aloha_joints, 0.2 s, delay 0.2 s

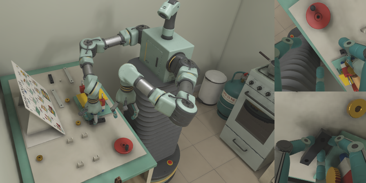R joints 87 4 -105 83 -117 89 -29, 489 49 855, 0 0 -100, -14 -99 0, 26, tips 0 -19 147, 17 14 148, -18 12 147. L joints 98 51 -82 123 -120 123 30, 400 232 1041, 0 0 -100, 100 -1 0, 78, tips 0 47 146, 40 -24 147, -41 -23 147. Torso joints 367. Base. Camera 828 930 1847, -44 -64 -63, -86 50 9
[1.717, 0.897, -1.438, 2.154, -2.100, 2.141, 0.530, 0.55, 0.000, 0.047, 0.146, 0.040, -0.024, 0.147, -0.041, -0.023, 0.147, 1.524, 0.066, -1.826, 1.446, -2.049, 1.555, -0.502, 0.18, 0.000, -0.019, 0.147, 0.017, 0.014, 0.148, -0.018, 0.012, 0.147, 0.367, 0.000, 0.000, 0.000]

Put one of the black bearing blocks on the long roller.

[1.717, 0.897, -1.438, 2.154, -2.100, 2.141, 0.530, 0.55, 0.000, 0.047, 0.146, 0.041, -0.024, 0.147, -0.041, -0.024, 0.147, 1.645, 0.080, -1.783, 1.489, -1.975, 1.637, -0.533, 0.08, 0.000, -0.005, 0.140, 0.014, 0.008, 0.146, -0.010, 0.000, 0.142, 0.367, 0.000, 0.000, 0.000]
